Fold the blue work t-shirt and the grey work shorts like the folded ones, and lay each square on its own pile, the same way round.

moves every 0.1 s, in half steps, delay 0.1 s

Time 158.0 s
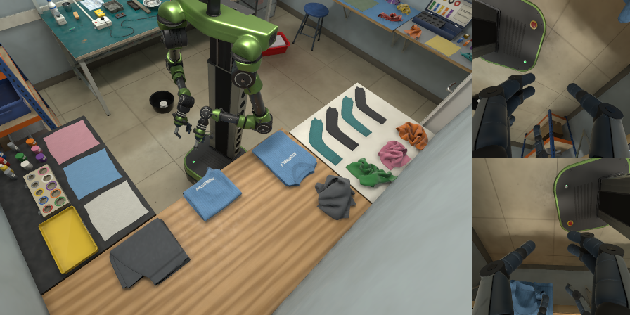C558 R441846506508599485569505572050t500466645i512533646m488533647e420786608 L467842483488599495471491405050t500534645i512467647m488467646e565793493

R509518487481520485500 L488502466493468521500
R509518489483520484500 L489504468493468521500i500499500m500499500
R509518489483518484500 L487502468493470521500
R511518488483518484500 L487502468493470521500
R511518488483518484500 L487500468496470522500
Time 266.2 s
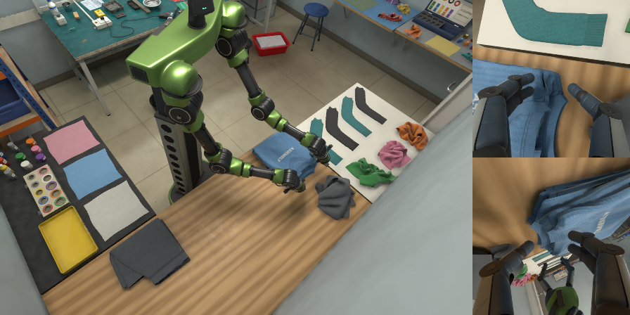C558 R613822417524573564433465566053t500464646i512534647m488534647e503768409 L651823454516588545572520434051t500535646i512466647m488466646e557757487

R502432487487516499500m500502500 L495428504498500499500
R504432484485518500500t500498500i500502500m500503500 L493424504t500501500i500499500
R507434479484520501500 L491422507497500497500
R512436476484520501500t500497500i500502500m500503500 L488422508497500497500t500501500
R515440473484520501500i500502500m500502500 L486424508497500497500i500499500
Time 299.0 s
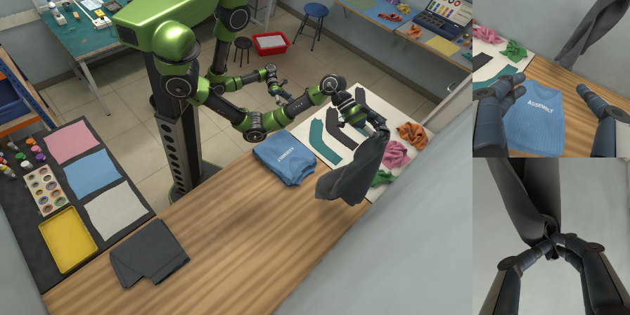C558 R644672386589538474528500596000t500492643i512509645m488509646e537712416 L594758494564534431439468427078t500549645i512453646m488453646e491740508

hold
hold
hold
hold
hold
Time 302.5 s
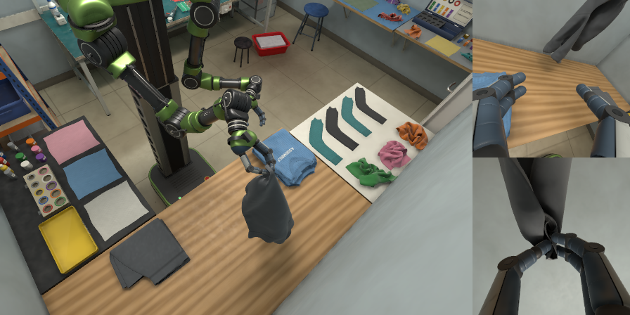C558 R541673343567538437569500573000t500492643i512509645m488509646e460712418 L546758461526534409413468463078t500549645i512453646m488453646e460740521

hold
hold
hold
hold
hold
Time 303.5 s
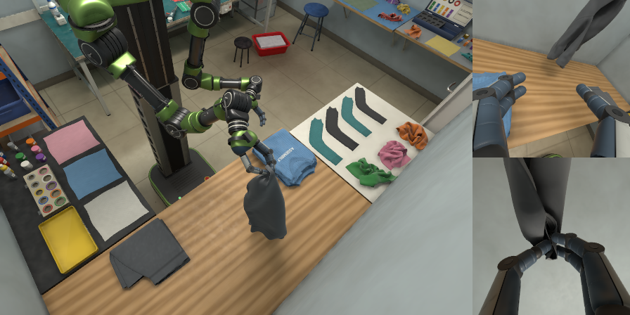C558 R541673343568538437569500573000t500492643i512509645m488509646e460712418 L546758461526534409413468463078t500549645i512453646m488453646e460740521

hold
hold
hold
hold
hold
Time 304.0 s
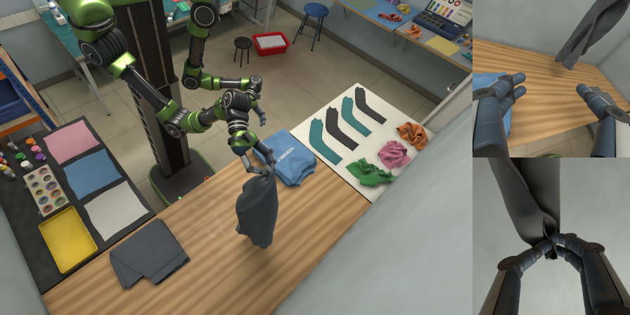C558 R541673343567538436569500573000t500492643i512509645m488509646e460712418 L546758461526534409413468463078t500549645i512453646m488453646e460740521

hold
hold
hold
hold
hold
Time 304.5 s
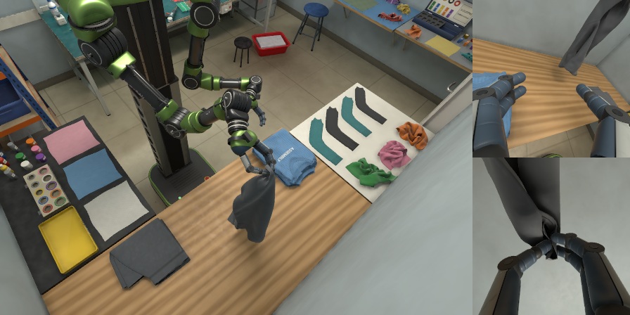C558 R541673343567538436569500573000t500492643i512509645m488509646e460712418 L546758461526534409413468463078t500549645i512453646m488453646e460740521

hold
hold
hold
hold
hold
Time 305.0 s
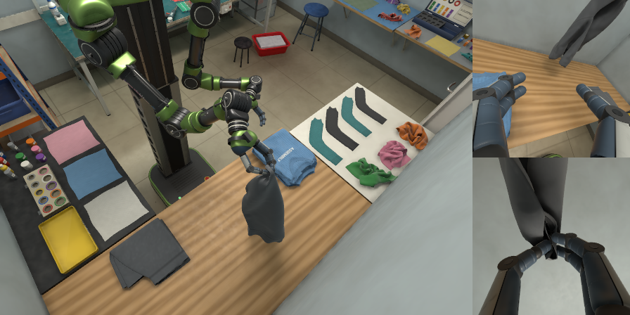C558 R541673343568538437569500573000t500492643i512509645m488509646e460712418 L546758461526534409413468463078t500549645i512453646m488453646e460740521

hold
hold
hold
hold
hold
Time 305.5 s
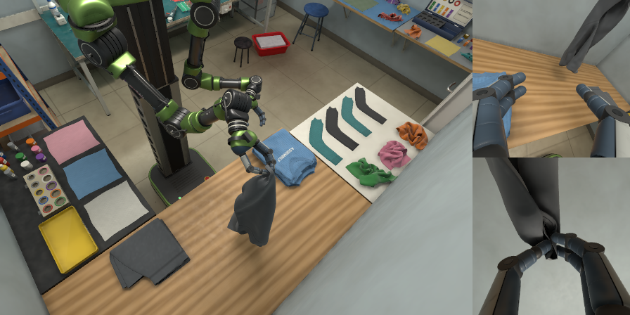C558 R541673343567538436569500573000t500492643i512509645m488509646e460712418 L546758461526534409413468463078t500549645i512453646m488453646e460740521

hold
hold
hold
hold
hold
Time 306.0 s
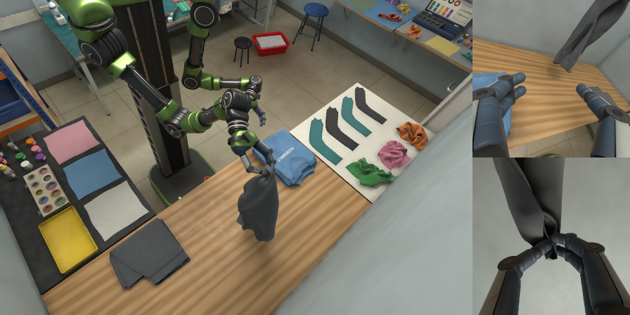C558 R541673343567538436569500573000t500492643i512509645m488509646e460712418 L546758461526534409413468463078t500549645i512453646m488453646e460740521

hold
hold
hold
hold
hold
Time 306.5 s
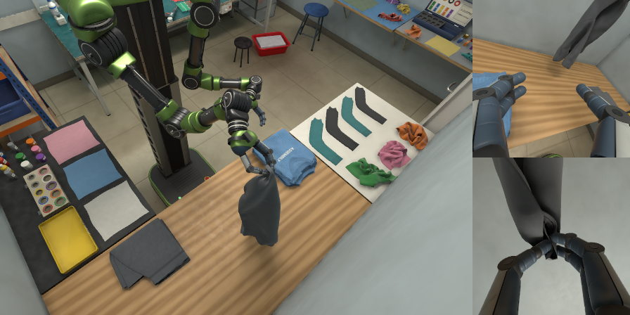C558 R541673343567538436569500573000t500492643i512509645m488509646e460712418 L546758461526534409413468463078t500549645i512453646m488453646e460740521

hold
hold
hold
hold
hold
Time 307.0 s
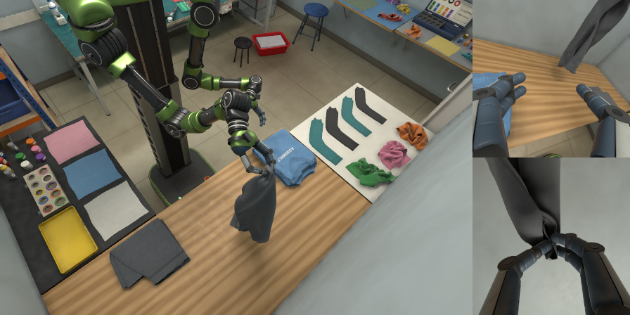C558 R541673343567538436569500573000t500492643i512509645m488509646e460712418 L546758461526534409413468463078t500549645i512453646m488453646e460740521

hold
hold
hold
hold
hold
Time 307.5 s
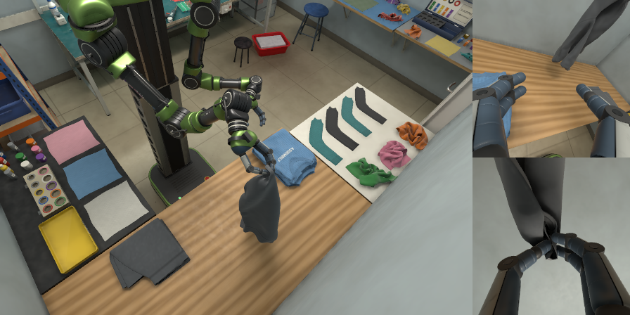C558 R541673343568538437569500573000t500492643i512509645m488509646e460712418 L546758461526534409413468463078t500549645i512453646m488453646e460740521

hold
hold
hold
hold
hold
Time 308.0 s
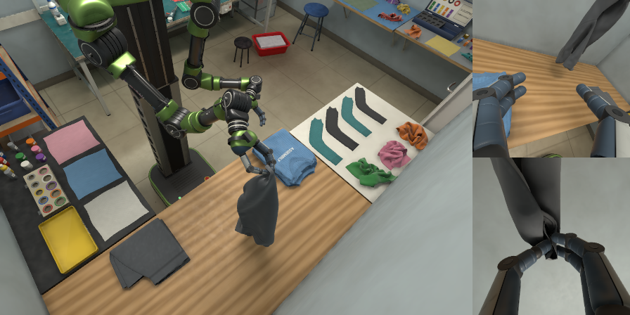C558 R541673343567538436569500573000t500492643i512509645m488509646e460712418 L546758461526534409413468463078t500549645i512453646m488453646e460740521

hold
hold
hold
hold
hold
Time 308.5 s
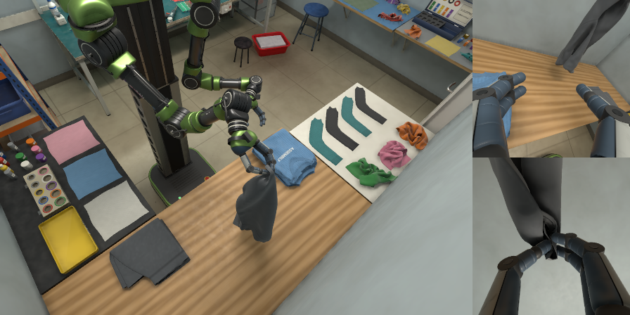C558 R541673343567538436569500573000t500492643i512509645m488509646e460712418 L546758461526534409413468463078t500549645i512453646m488453646e460740521

hold
hold
hold
hold
hold
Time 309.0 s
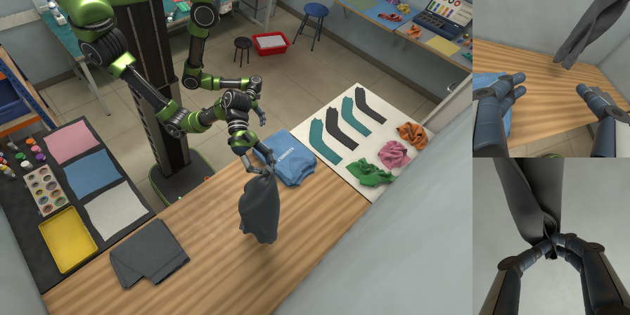C558 R541673343567538436569500573000t500492643i512509645m488509646e460712418 L546758461526534409413468463078t500549645i512453646m488453646e460740521

hold
hold
hold
hold
hold
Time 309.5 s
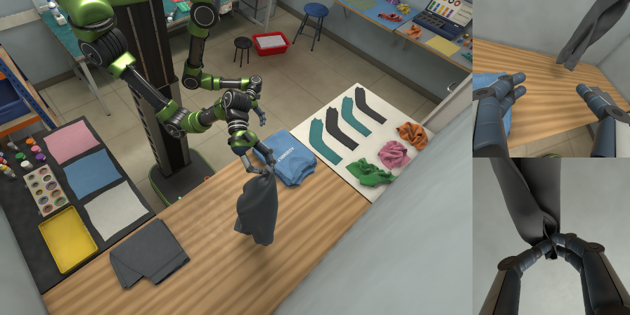C558 R541673343567538436569500573000t500492643i512509645m488509646e460712418 L546758461526534409413468463078t500549645i512453646m488453646e460740521

hold
hold
hold
hold
hold
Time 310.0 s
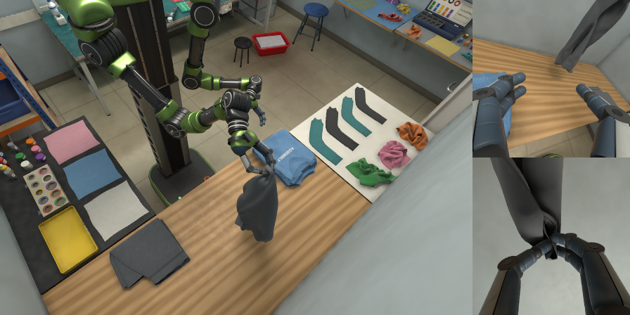C558 R541673343567538436569500573000t500492643i512509645m488509646e460712418 L546758461526534409413468463078t500549645i512453646m488453646e460740521

hold
hold
hold
hold
hold
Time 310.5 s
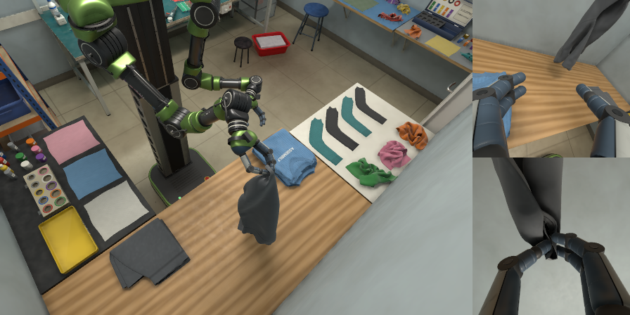C558 R541673343567538436569500573000t500492643i512509645m488509646e460712418 L546758461526534409413468463078t500549645i512453646m488453646e460740521

hold
hold
hold
hold
hold
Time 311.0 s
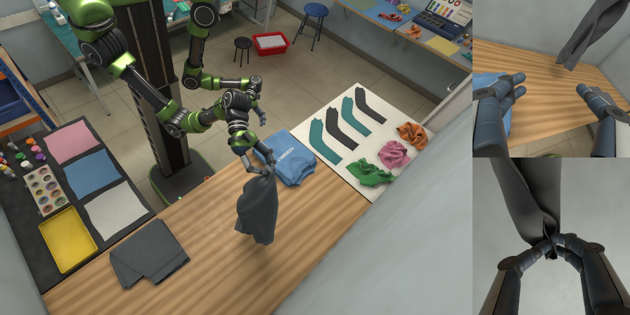C558 R541673343567538436569500573000t500492643i512509645m488509646e460712418 L546758461526534409413468463078t500549645i512453646m488453646e460740521

hold
hold
hold
hold
hold
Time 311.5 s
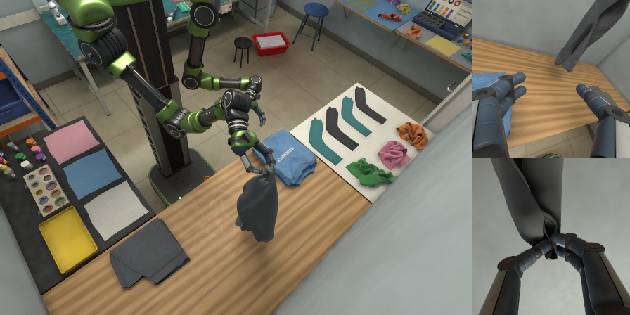C558 R541673343567538436569500573000t500492643i512509645m488509646e460712418 L546758461526534409413468463078t500549645i512453646m488453646e460740521

hold
hold
hold
hold
hold
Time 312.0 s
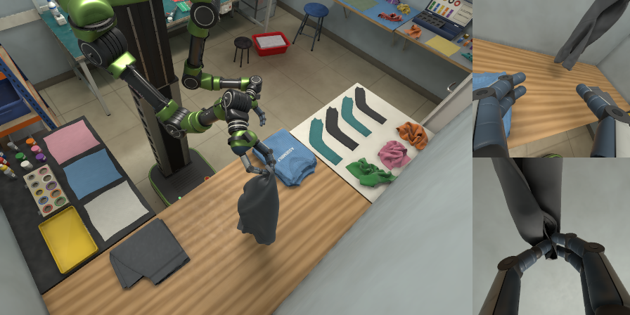C558 R541673343567538436569500573000t500492643i512509645m488509646e460712418 L546758461526534409413468463078t500549645i512453646m488453646e460740521

hold
hold
hold
hold
hold
